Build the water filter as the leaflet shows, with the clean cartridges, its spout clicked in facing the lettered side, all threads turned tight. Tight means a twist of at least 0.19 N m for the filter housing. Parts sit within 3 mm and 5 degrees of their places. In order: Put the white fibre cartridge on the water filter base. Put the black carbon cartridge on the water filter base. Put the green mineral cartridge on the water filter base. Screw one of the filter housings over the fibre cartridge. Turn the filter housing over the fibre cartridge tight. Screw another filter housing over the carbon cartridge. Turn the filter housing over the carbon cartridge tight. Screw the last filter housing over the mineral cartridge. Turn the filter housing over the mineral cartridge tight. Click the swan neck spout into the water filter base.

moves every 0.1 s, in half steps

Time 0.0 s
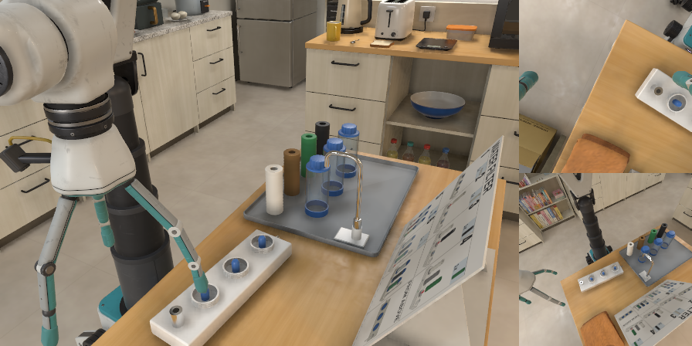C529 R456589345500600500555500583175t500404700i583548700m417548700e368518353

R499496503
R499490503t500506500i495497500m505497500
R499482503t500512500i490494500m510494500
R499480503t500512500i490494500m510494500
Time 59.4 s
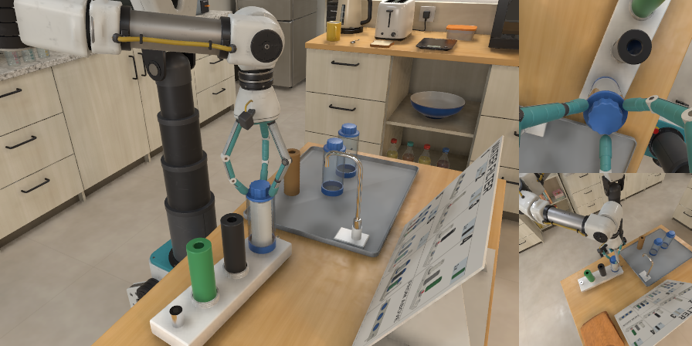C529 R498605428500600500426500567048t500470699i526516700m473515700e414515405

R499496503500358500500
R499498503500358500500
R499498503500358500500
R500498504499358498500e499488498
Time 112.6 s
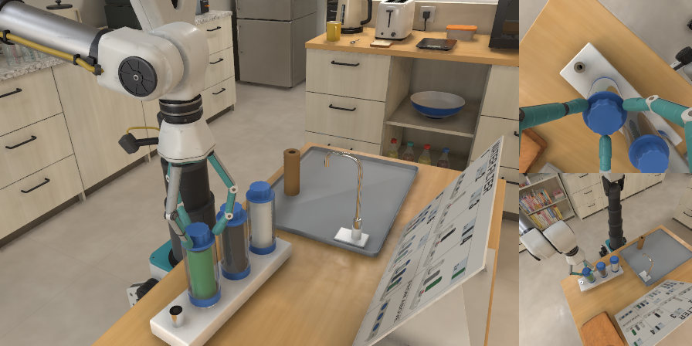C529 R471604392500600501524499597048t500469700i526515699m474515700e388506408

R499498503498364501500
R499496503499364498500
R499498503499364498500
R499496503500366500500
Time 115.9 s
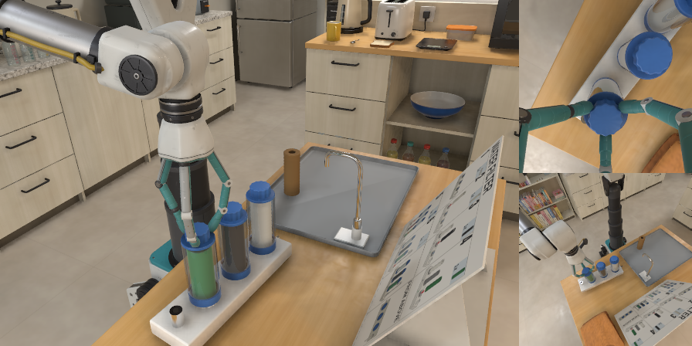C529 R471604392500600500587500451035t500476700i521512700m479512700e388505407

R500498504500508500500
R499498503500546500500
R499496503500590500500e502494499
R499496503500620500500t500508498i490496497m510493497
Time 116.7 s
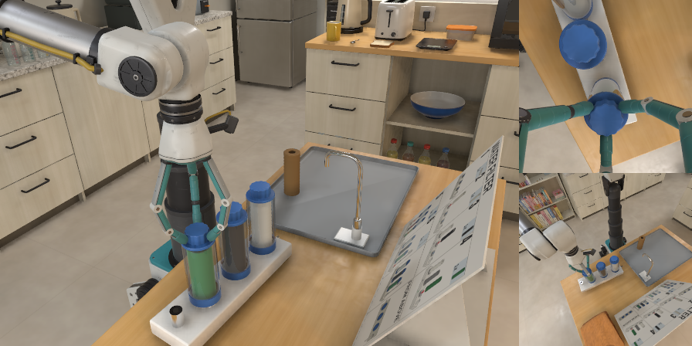C529 R471604392500600501501501400035t500477699i521512699m479513699e388505407

R499498503498636501500
R499498503500636500500
R499498503500636500500
R499498503500636500500e496496500
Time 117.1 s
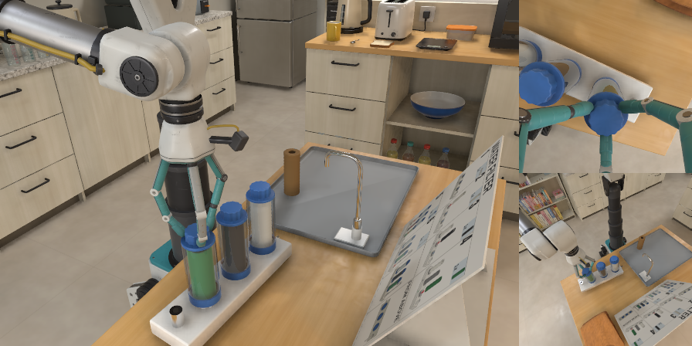C529 R472605392500600500427500432035t500477699i521512699m479513699e388505407

R498498504500636500500
R498498504498636501500
R498498504498636501500
R499498505500636500500t500509498i488496497m510492497
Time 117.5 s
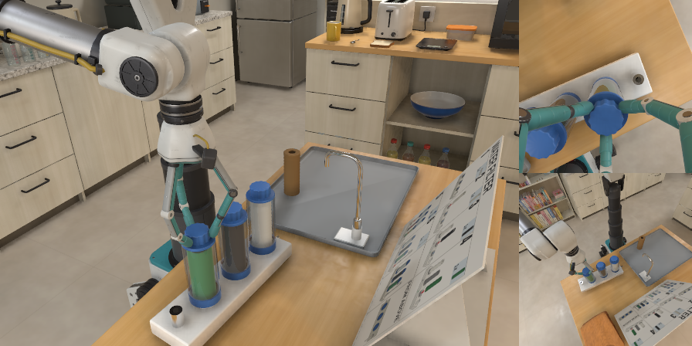C529 R472605392500600500400500508035t500477699i521512699m479513699e388505407

R499498505500636500500t500508498m509492497
R499498505500636500500t500509498m510492497
R500498504500636500500t500510497i486495496m511491496e502496499
R500498504500636500500t500512497i485495496m513491496
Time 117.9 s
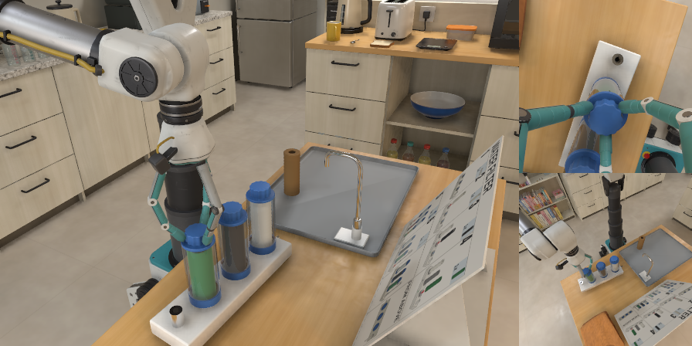C529 R471605392500600500439500579035t500476700i521512699m479512699e388505407

R500498504500636500500m513490496
R500498504500636500500
R500498504500636500500
R500498504500636500500i485494496
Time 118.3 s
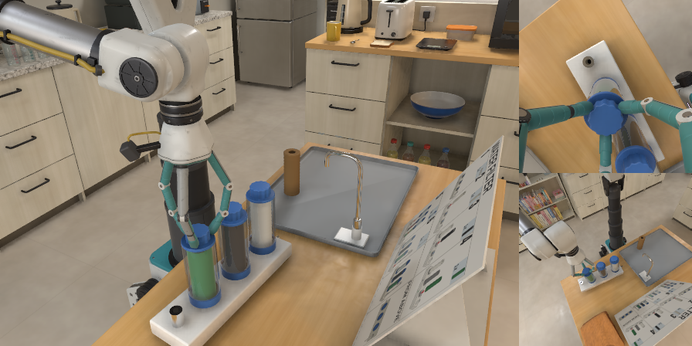C529 R471605392500600500517500599035t500477699i521512699m479512699e388505407

R500498504500636500500
R500498504500636500500
R500498504500634500500e502494499
R500498504500636500500
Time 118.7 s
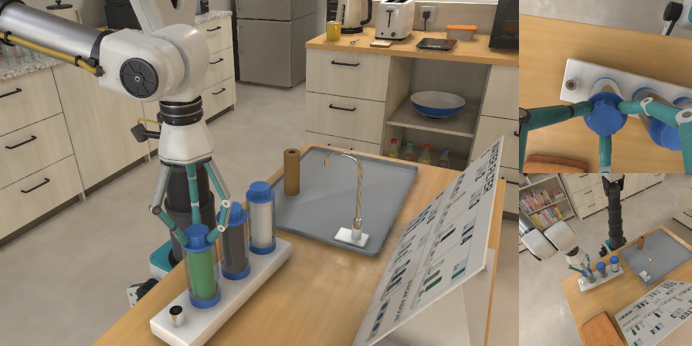C529 R471605392500600500584500554034t500477699i520512699m479512699e388506407

R500498504500628500500
R499498503500590500500
R499498503500546500500
hold
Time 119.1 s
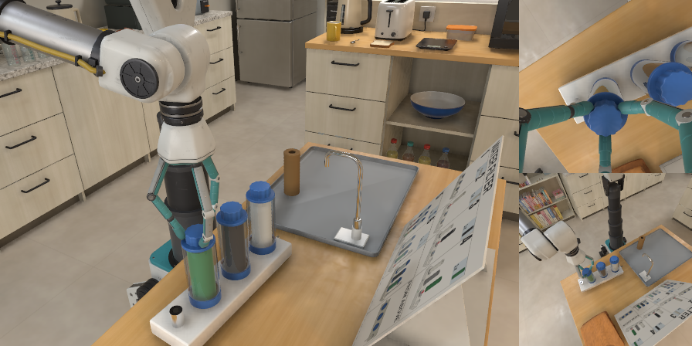C529 R471605392500600500600500498035t500477699i520512699m479512700e388505407

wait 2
Rt500509498i489495497m511493497
Rt500503499i496498499m504498499
Rt500499500i501500500m499500500
Rt500499500i501501500m499500500
Rt500498500i501501500m498501500
Rt500498500i502501500m498501500
Rt500494500i504503500m496503500
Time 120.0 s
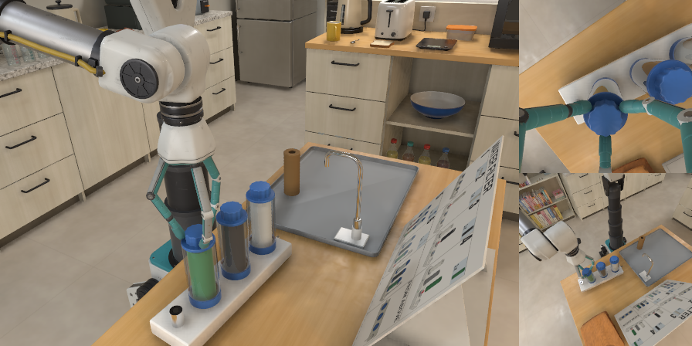C529 R471605392500600500600500497040t500474700i522513699m476513700e388505407

Rt500495500i504502500m497502500
Rt500497500
hold
R499496503500492500500
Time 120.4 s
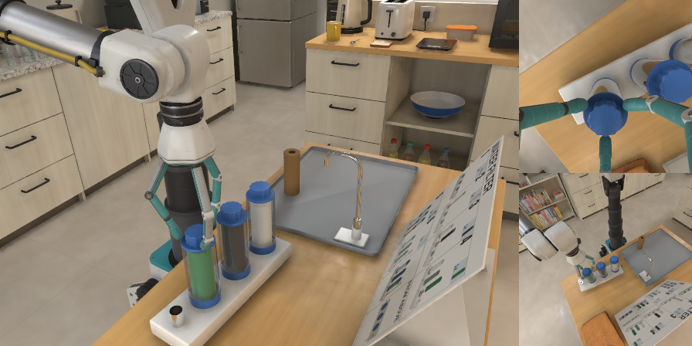C529 R471605392500600500600500497049t500469700i526515700m473515700e388505407

R499496503500452500500
R499496503500406500500
R500498504499374498500
R500498504499362498500
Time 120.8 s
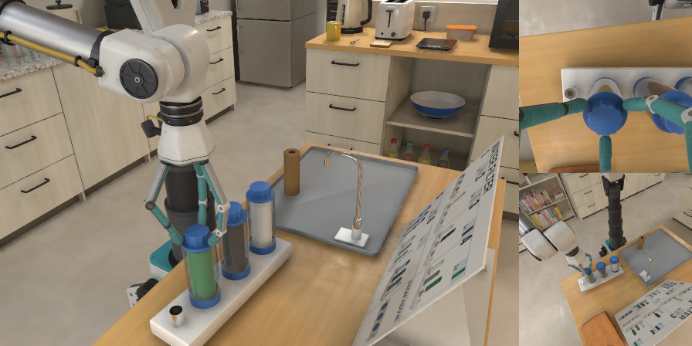C529 R471605392500600500586500550049t500469700i526515700m473515700e388505407

R499498503500358500500
R499496503500356500500
R499496503500356500500e502496499
R500496504500358500500
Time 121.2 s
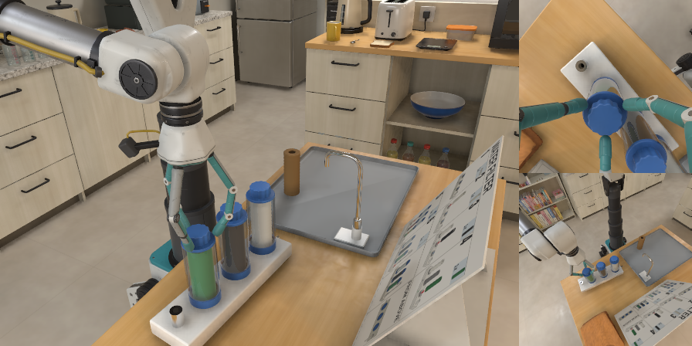C529 R471605392500600501517499599049t500469700i526515700m473515700e388506407

R499496503500358500500
R500498504500358500500
R499498503500358500500
R499498503499358498500
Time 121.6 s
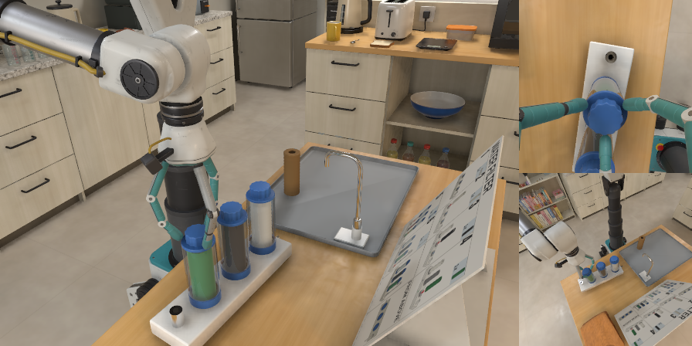C529 R471605392500600501436499577049t500469700i526515700m473515700e388505407

R499496503499356498500
R499496503499356498500e496494500
R499496503500358500500
R499498503500358500500
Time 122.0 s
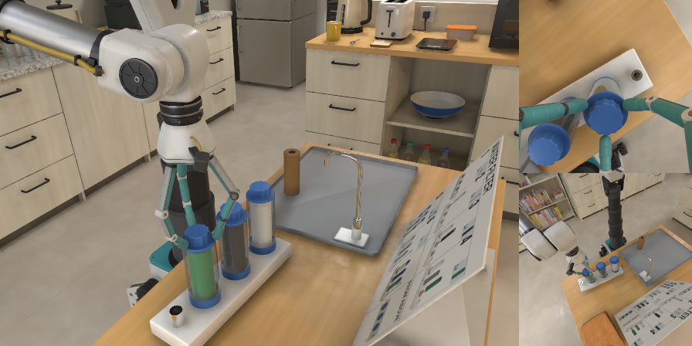C529 R471605392500600500400500500049t500469700i526515700m473515700e388505407

R499498503500358500500
R499498503499358498500
R499496503499358498500
R499498505500356500500
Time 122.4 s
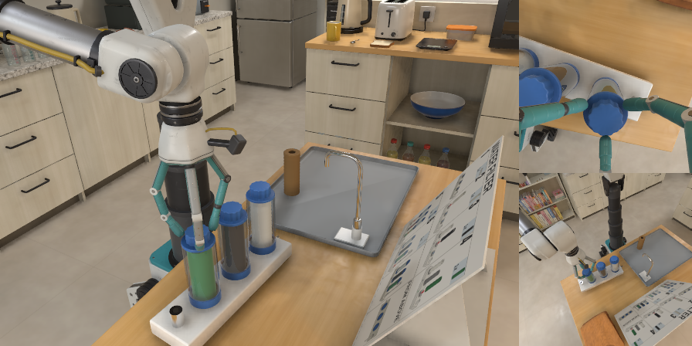C529 R471605392500600500436500423049t500469700i526515700m473515700e388505407

R500498504500356500500e502496499
R500498504500366500500
R501496502500406500500
R499496503500452500500
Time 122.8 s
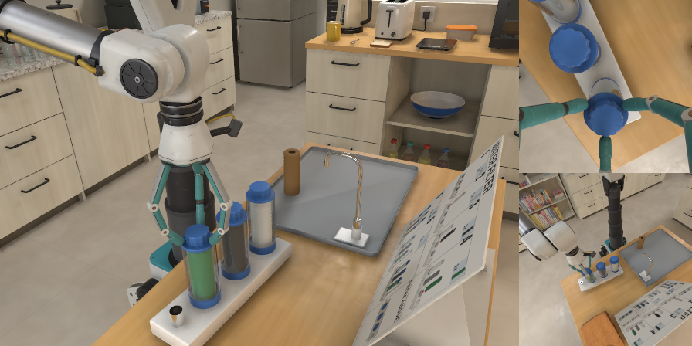C529 R472605392500600500502500400049t500469700i526515700m473515700e388505407

hold
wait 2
Rt500503500i498498500m503498500
Rt500509500i493496500m508496500
Rt500512500i489494500m511494500
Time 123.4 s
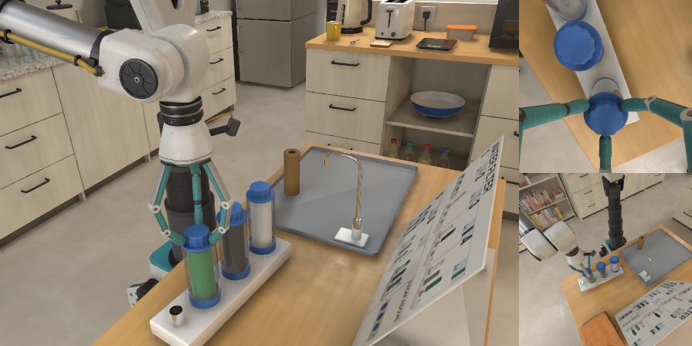C529 R471605392500600500505500400042t500473700i524514700m476514700e388505407

Rt500512500i489494500m511494500
Rt500503499i496498499m505497498
Rt500509496i488493495m513492494
Rt500515494i480489491m521487491
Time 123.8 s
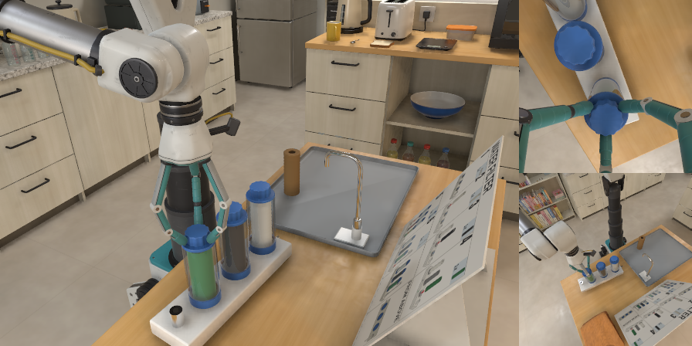C529 R471605392500600500505500400035t500477700i521512700m479513700e388505407

Rt500517494i478488491m522487491
R499496503500508500500m521487492
R499496503500546500500t500516495
R499496503500588500500
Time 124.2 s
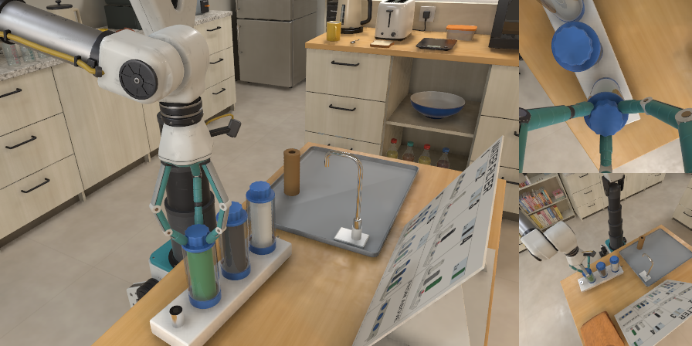C529 R471605392500600500497500400034t500477699i521511699m480512699e388505407

R499496503498618501500t500513496i482491494m518488494
R499496503498630501500t500510497i485493495m514490495
R499496503500632500500t500511497
R499498503500634500500e500498500
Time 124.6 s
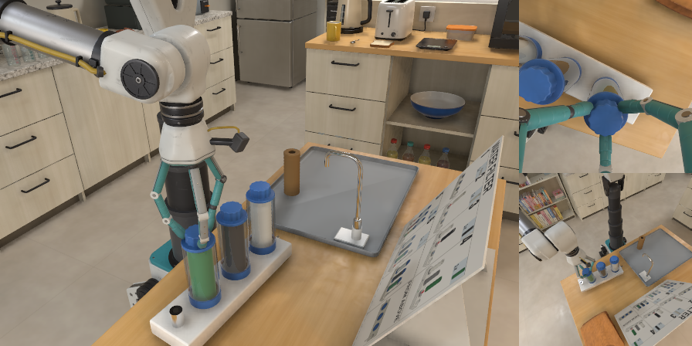C529 R471605392500600500430500429034t500477699i521511699m479512699e388505407

R498498504500634500500
R500496504498634501500
R499498505500634500500
R499498505500634500500
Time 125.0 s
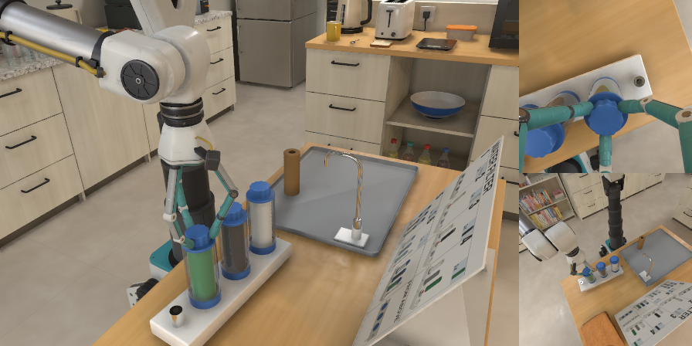C529 R472606392500600500400500503034t500477699i521511699m479512699e388505407

R498496504500634500500
R500498504500634500500t500513496i482492494m516490494e502498499
R500498504500634500500t500515496i480491493m518488493
R500496504500634500500t500516495i478490492m521487492
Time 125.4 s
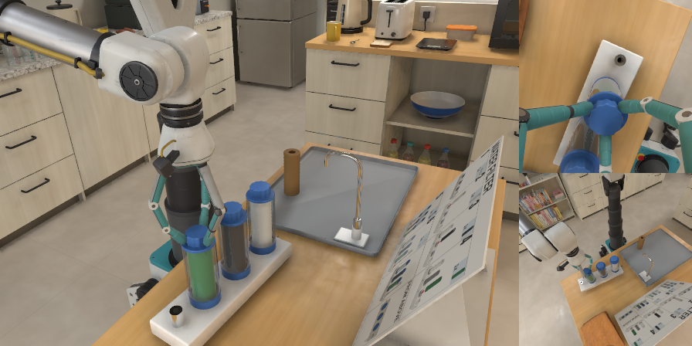C529 R471606392500600500434500575034t500477699i521511699m480512699e388505407

R499496505500632500500
R500498504500632500500
R500498504500634500500
R500496504500634500500
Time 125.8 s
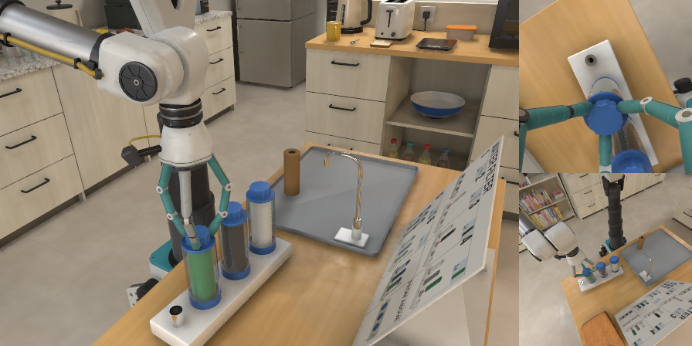C529 R471606392500600500509500600034t500477699i520511699m480511699e388506408

R500496504500634500500e500500500
R500496504500632500500
R500496504500624500500
R500496504500612500500
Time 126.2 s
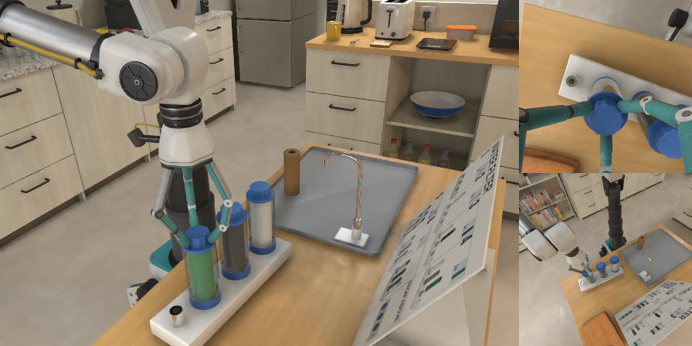C529 R471606392500600500577500563034t500477699i521509699m481513699e388506408

R500496504500594500500i477493493m519485493
R500496504500580500500i475497493m517483493
R500496504500562500500i473499493m515480493
R500496504500546500500i472501493m514479493e502494499
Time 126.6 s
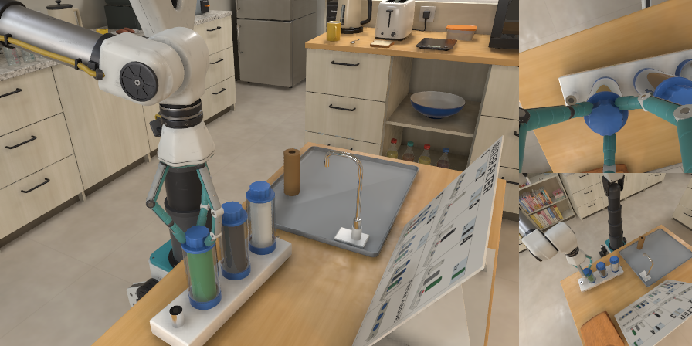C529 R471606392500600500598500518033t500477698i523506699m483516699e388506408

R500496504500528500500i472501492m513478493
Ri472502492m513477493
Ri472503492m512475492
hold
Ri472504493m512473492
Rt500512497i482497495m513486495
Rt500504499i493501499m503493499
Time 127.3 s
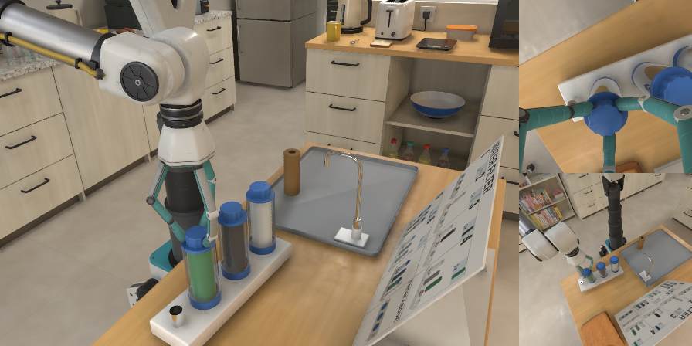C529 R471606392500600500600500507033t500477699i522506699m483516699e388505407

Rt500499500i501500500m499500500
Rt500499500i501501500m498500500
Rt500499500i501502500m498500500
Rt500498500i501502500m498501500
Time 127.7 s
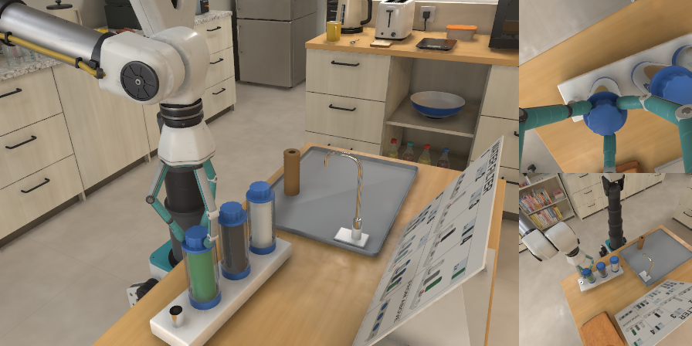C529 R472606392500600500600500506038t500474699i524508699m481517699e388505407

Rt500496500i504504500m495502500
Rt500495500i503505500m494500500
Ri501505500m495498500
Ri500504500m497498500
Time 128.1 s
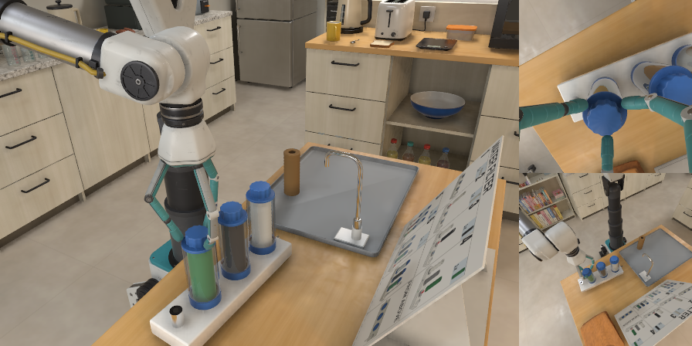C529 R472606392500600500600500505048t500469699i527513699m475517699e388505407

R498494504500498500500
R498476504500486500500m499499500
R503456505500470500500i500501500
R518446515500444500500
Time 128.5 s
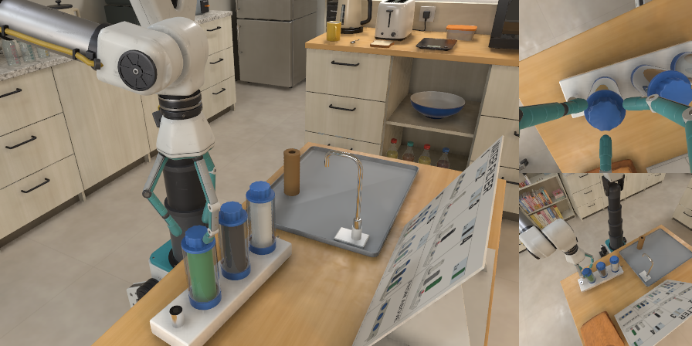C529 R472602392500600500599500517049t500469699i527515699m474515699e387504408

R540446527500422500500
R569454547500408500500
R593460561500404500500
R608466570498402501500
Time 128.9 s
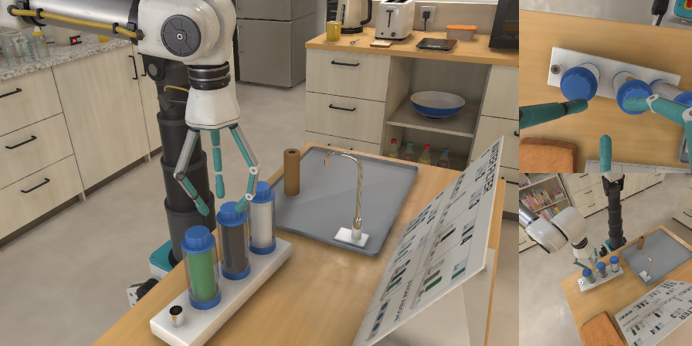C529 R484594400500600500575499566049t500469699i527515699m474515699e395504406

R614472576498402501500e606502485
R618476578500402500500
R618478578500402500500
R618482578500402500500
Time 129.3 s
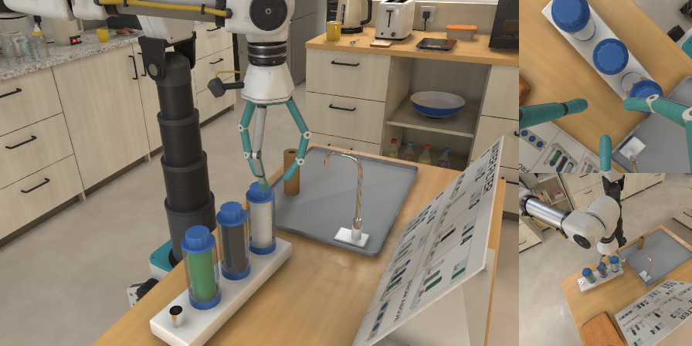C529 R505590413500600500524500597049t500469699i527515699m474515699e415505404

R618484578500402500500
R619486580500402500500
R617486581499400498500
R616490579499400498500e620500532
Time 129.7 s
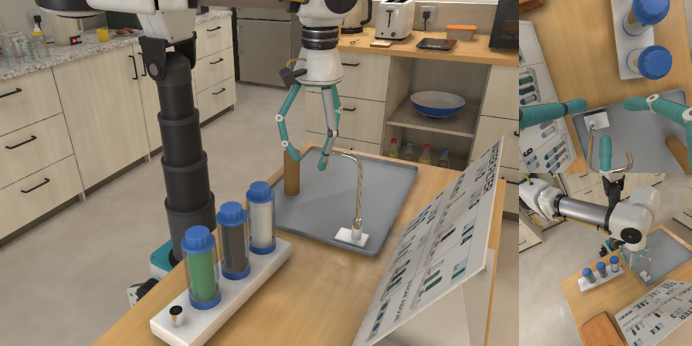C529 R526588427499600500464500593049t500469699i527515699m474515699e438506407

R615494578499402498500e617498539
R610500573499402498500
R599506566501406497500
R573516551501422497500
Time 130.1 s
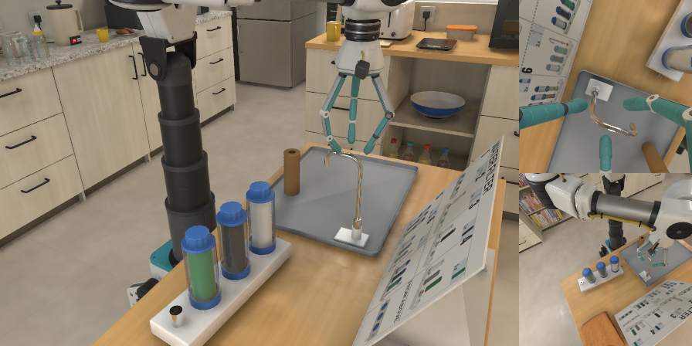C529 R545589439499600500418499558049t500469699i527515699m474515699e458506414

R547524535499444498500
R522518517499468498500
hold
hold
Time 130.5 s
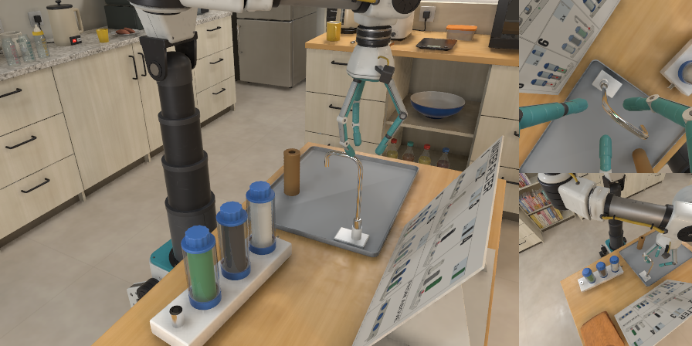C529 R550592442500600500409500541049t500469699i527515699m474515699e465508418

R499498503
R499498503500500500500
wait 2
R500522504t500501500i498499500m502499500
R502546503t500504500i496498500m504497500
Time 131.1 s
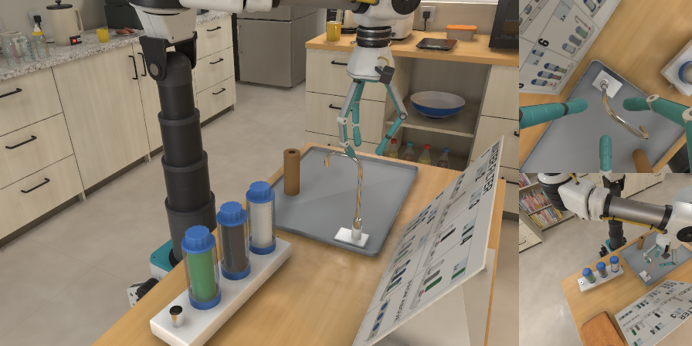C529 R550593442500600500409500541048t500469699i527515699m474515699e465508418

R500570504
R501578502t500504500i496498500m504498500
R500574504t500503500i497498500m503499500
R499564503t500499500i499500500m501500500
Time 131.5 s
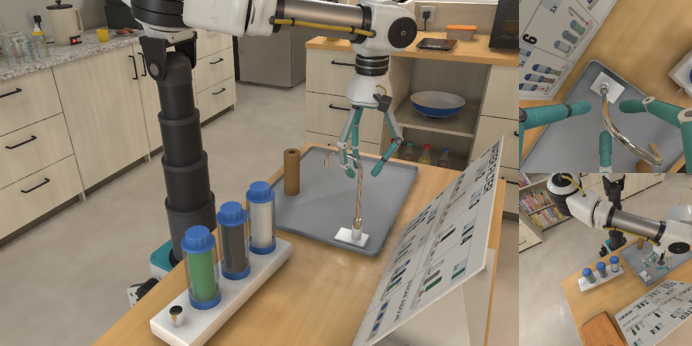C529 R550605442499600500409499541038t500474699i522513699m478512699e466515420

R498540504t500508498i489494497m511493496
Rt500501500i499500500m500499500
Rt500505499i493496498m507496498
R499498503t500498502i505503502m495503502
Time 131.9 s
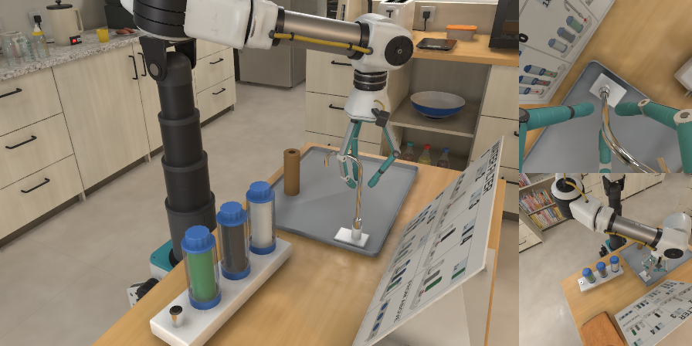C529 R550611442500600500409500541028t500478698i517510698m483509698e466518421

hold
Rt500510501i489494500m511494500
Rt500518496i480488492m520489492
Rt500519495i480488492m520489492
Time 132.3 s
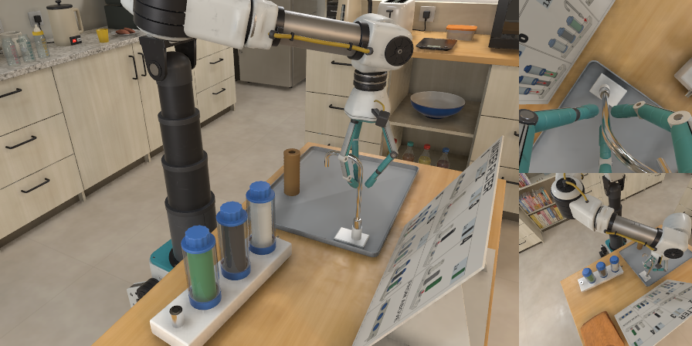C529 R550612442500600500409500541007t500488699i508505697m492504697e466518421

Rt500518495i481489491m519489491
Rt500519493i481489490m519489490
Rt500519493
Ri482487490
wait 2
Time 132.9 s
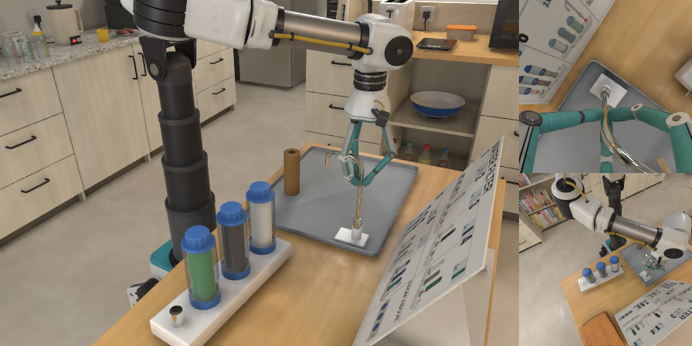C529 R550612442500600500409500541004t500491698i507506696m494505696e466518421

hold
R499472503
R498448501
R498430497
R496432486
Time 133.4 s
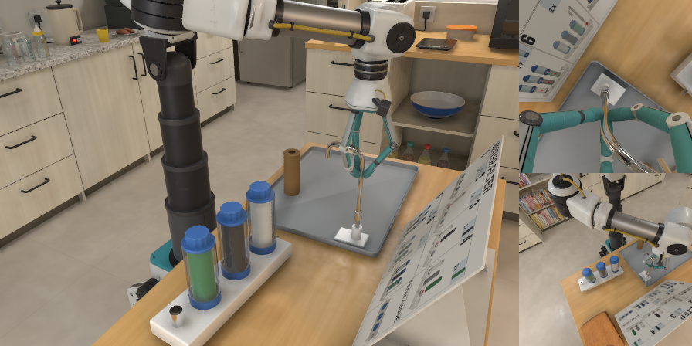C529 R550605441500600500409500541004t500491698i507506696m494505696e465514420

R488442458
R480454425500502500500
R466464394
R451470377500504500500
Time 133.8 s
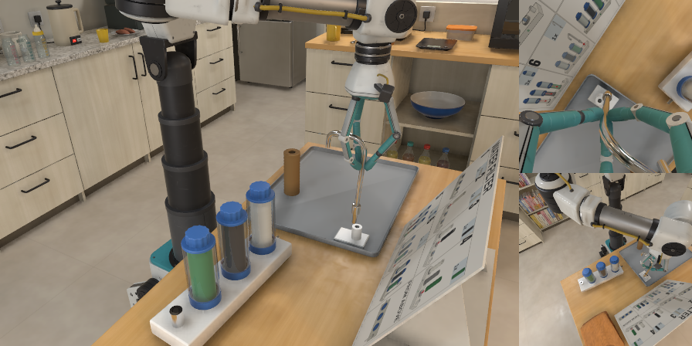C529 R547596430500600500409500542004t500491698i507505696m494505696e460510416

R438476371
R428478373
R416480380498504501500
R405482387e414484470
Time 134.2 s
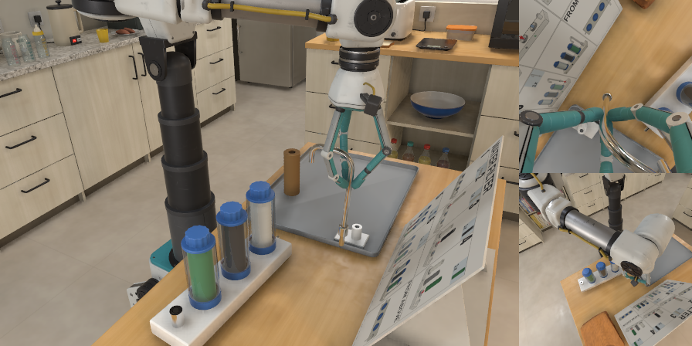C529 R535593407500600500410500543004t500491698i507505696m494505696e446508409

R397484396
R388486404500502500500
R378488415500504500500
R372490424
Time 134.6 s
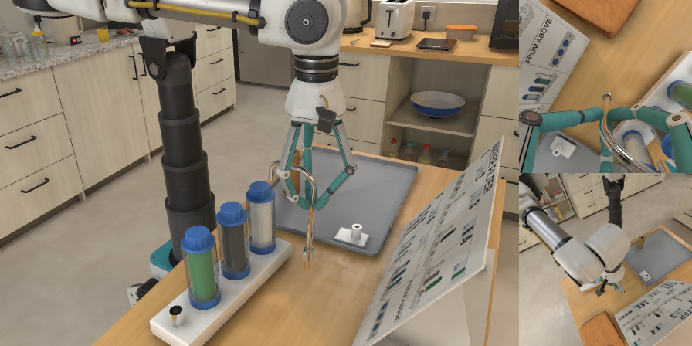C529 R516591389500600500411500545004t500491698i507505696m494505696e428505405

R366492437
R361492449499502503500
R357494461501504502500
R357498472
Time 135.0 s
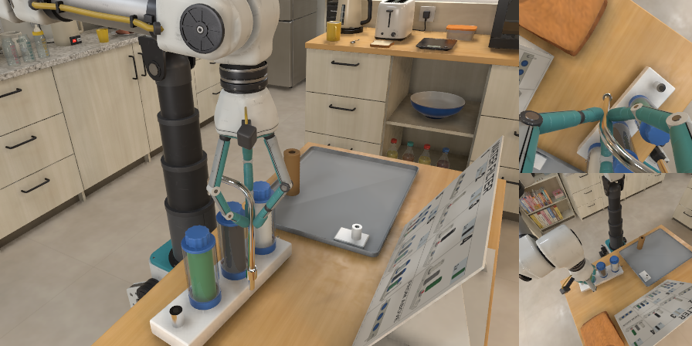C529 R492590378500600500411500546004t500491698i507505696m494505696e407504404

R364504484500504500500
R378508495
R408510502
R436512506501502502500
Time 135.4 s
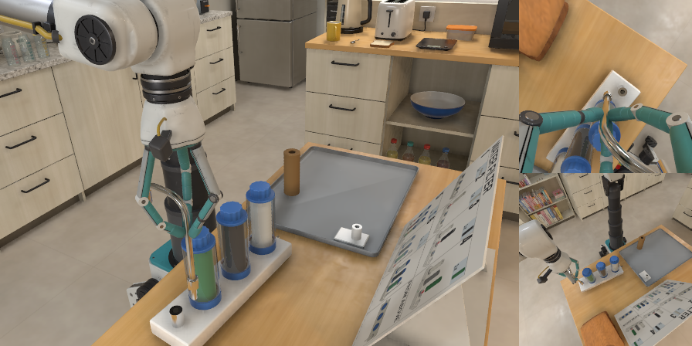C529 R469592375500600500412501548004t500491698i507505696m494505696e387502407

R462514507
R477514505501502502500
R489508505
hold
